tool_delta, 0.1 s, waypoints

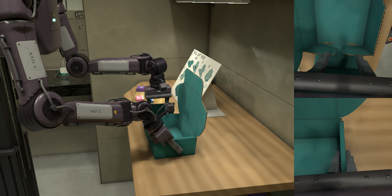R 101 523 877, 64 76 6, 19 -8 -98, 12. L 38 472 1106, 2 100 0, -99 2 -14, 64. Base. Camera 556, -1 34 94, 100 3 0

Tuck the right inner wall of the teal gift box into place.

R486501518494502499496 L500498502499500500501 B500501500
